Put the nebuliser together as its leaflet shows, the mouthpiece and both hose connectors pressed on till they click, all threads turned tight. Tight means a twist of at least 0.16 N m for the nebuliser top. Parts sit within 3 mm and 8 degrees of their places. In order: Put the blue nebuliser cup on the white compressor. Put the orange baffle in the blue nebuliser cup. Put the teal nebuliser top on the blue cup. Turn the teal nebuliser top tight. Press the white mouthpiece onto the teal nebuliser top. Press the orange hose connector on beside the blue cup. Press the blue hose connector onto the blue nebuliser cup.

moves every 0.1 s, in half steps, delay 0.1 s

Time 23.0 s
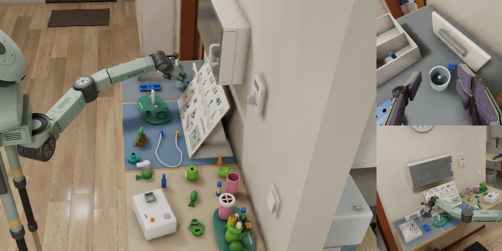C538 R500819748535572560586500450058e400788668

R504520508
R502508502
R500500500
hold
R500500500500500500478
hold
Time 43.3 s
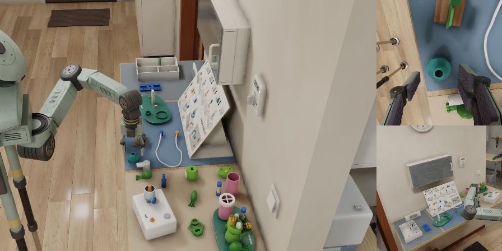C538 R456821610500600500600500501062e389772669

R498546498
R498538498
R500528500
R500514500
R500504500
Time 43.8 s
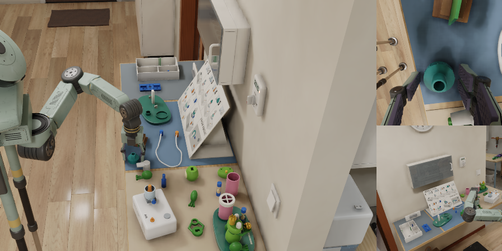C538 R456831610500600500600500501062e389777670

hold
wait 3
R500500500500498500479
hold
hold
hold
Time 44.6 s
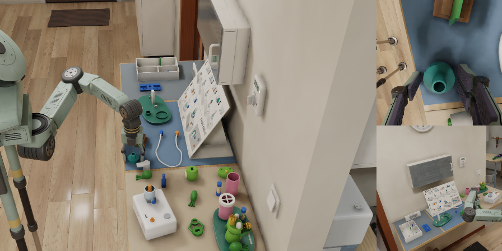C538 R456831610500600500600500502056e389777670

hold
hold
hold
R500500500500500500493
R500486498e504500498
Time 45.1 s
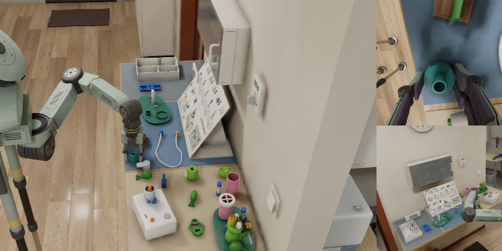C538 R456831610500600500600500502046e389777670

R502462496500502500500
R507438478500504500500
R514420453500508500500
R523416427500512500500
R530422409500512502500
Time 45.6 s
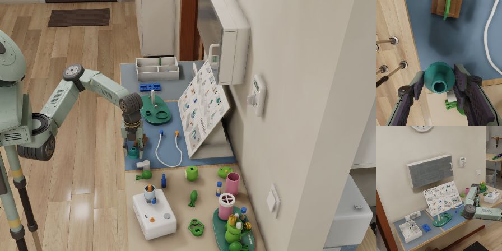C538 R457819605500600500600500499046e394771667

R532436401500512502500e586456441
R536442391500512500500e589460432
R537450389500512498500e583462425
R537456389498512498500
R537462385498514500500
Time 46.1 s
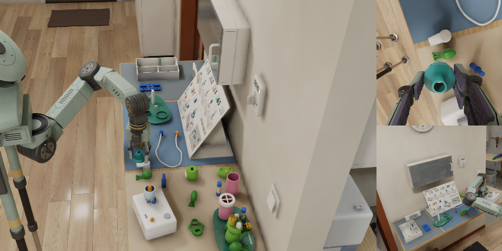C538 R466801578499600501599501487046e416758650

R537468383500514500500
R534476391500512498500
R532484401498510498500e551492418
R525498423498506498500e547512436
R520512445e542530456
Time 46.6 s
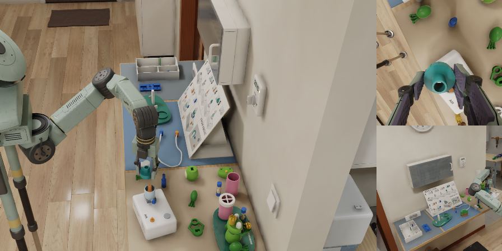C538 R476793548499600501597501476046e434751625

R513516469e531530475
R504508488500502500500
R500502498
hold
hold
